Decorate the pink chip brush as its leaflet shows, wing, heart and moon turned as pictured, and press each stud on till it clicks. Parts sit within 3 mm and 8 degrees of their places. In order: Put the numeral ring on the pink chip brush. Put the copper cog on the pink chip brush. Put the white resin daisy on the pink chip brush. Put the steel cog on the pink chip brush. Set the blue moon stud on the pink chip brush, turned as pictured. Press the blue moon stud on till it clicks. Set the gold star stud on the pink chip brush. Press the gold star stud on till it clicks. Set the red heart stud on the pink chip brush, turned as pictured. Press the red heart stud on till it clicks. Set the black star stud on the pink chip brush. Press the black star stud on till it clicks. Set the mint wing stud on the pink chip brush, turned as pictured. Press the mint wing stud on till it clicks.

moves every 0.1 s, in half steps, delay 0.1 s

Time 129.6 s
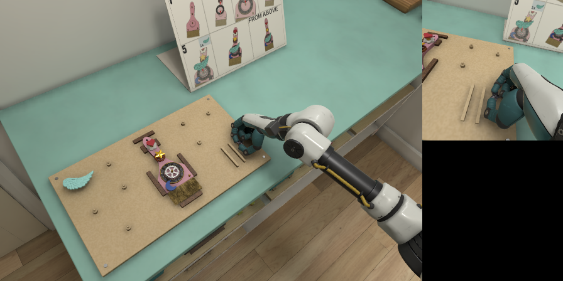C555 R536667360461589479453500588003t517533607i518558609m506543574r490540566l479539559e614625283

Rt501502498i501497498m500500499r500501499l500500499
Rt501504497i501495496m501500497r500500497l500500497
Rt501506497
Ri501494497m500500497r500500497
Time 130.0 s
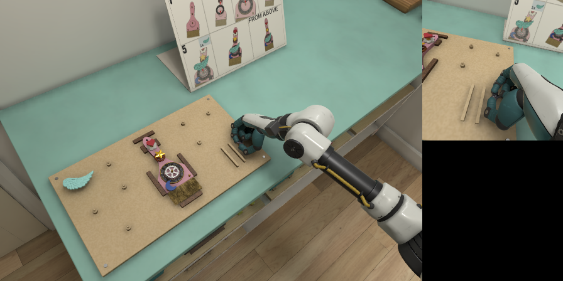C555 R536667360461589479453500588001t518534606i519557607m506543572r490540564l479539558e614625283

Rt500505498m500500497r500500497l501501498
Rm500500497l501501498
Rm500500497r500500497l500501498
hold
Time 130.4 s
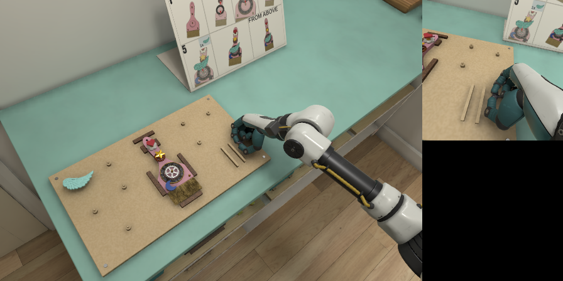C555 R536667360461589479453500588001t518534606i519557607m507543568r491540560l479541554e614625283

Rm500500497r500500497l500500498
hold
R499494497m500500497r499501498l500501498
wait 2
Rm500501498r500501499l500501499
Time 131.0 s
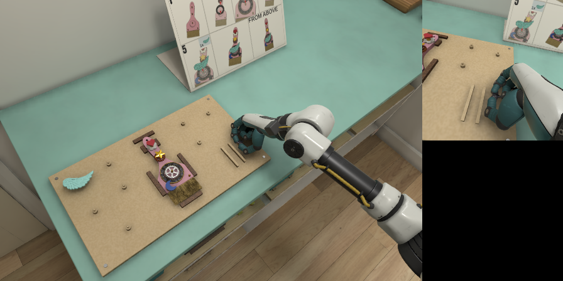C555 R536667360461589479453500588001t518534606i519557607m506544563r490541557l478542552e614625283

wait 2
R500480496m500501500r500502499
R499464494500502500500
R488444485502508501500
R472436473500514500500
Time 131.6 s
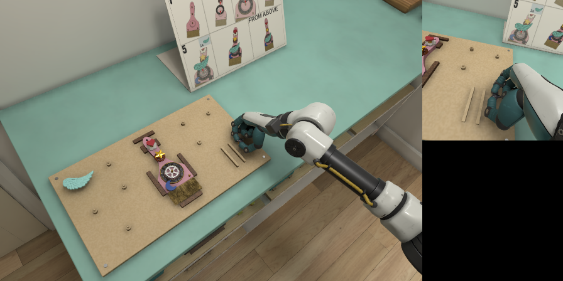C555 R535663360460589479454500589002t518534606i519557607m506545563r490543556l478542551e617622284

R451444457500522500500
R435460445500530500500
R426480437500534500500
R425488438500536500500
